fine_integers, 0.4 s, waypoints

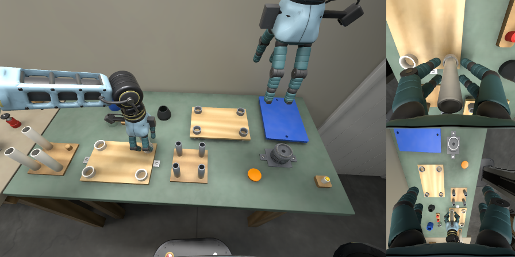R 426 -176 331, 0 0 -100, -100 9 0, 112, tips 19 -66 131, 19 66 131, -19 66 131, -19 -66 131. L 446 142 61, 0 0 -100, 100 -10 0, 35, tips 19 25 131, 19 -26 132, -19 -25 131, -19 25 131. Base. Camera 128 -3 555, 60 -2 -80, -4 -100 0
42575,-17643,33139,21230,-23153,-7,11170,1857,-6593,13112,1857,6587,13114,-1857,6590,13113,-1857,-6582,13116,44635,14155,6146,-23240,-21099,34,3486,1856,2538,13131,1857,-2568,13154,-1857,-2479,13093,-1857,2451,13069,0,0,0

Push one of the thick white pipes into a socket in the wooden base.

42531,-17707,33146,21228,-23152,-7,11170,1857,-6583,13117,1857,6567,13123,-1857,6567,13123,-1857,-6567,13123,44562,14244,3010,-23274,-21098,9,3474,1856,2474,13127,1857,-2543,13151,-1857,-2489,13083,-1857,2448,13060,-5,-10,1
